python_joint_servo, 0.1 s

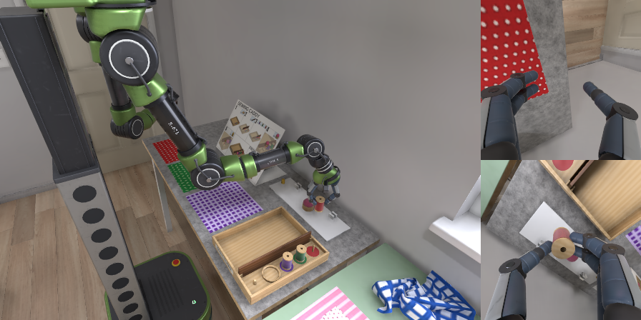R joints 16 17 84 -17 -65 -153, 608 -402 149, 1 0 -100, -76 65 0, 24, tips 0 -19 144, 12 22 146, -12 21 146. L joints 41 -5 103 -43 -49 -130, 375 597 138, 8 37 -93, 21 90 38, 69, tips 0 44 146, 12 -43 146, -12 -43 146. Torso joints 747. Base. Camera -36 -910 837, 42 72 -56, 86 -50 0
right.servo_j([0.280, 0.300, 1.470, -0.299, -1.130, -2.669])
right.gripper.move(0.024)
right.move_thumb(0.000, -0.019, 0.144)
right.move_index(0.012, 0.022, 0.146)
right.move_middle(-0.012, 0.021, 0.146)
left.servo_j([0.724, -0.095, 1.793, -0.749, -0.856, -2.274])
left.gripper.move(0.069)
left.move_thumb(0.000, 0.044, 0.146)
left.move_index(0.012, -0.043, 0.146)
left.move_middle(-0.012, -0.043, 0.146)
torso.move(0.747)
base.move(0.000, 0.000, 0.000)

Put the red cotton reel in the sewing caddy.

right.servo_j([0.316, 0.279, 1.534, -0.402, -1.241, -2.508])
right.gripper.move(0.008)
right.move_thumb(0.000, -0.007, 0.140)
right.move_index(0.012, 0.011, 0.143)
right.move_middle(-0.012, 0.010, 0.143)
left.servo_j([0.723, -0.094, 1.792, -0.749, -0.857, -2.274])
left.gripper.move(0.070)
left.move_thumb(0.000, 0.044, 0.145)
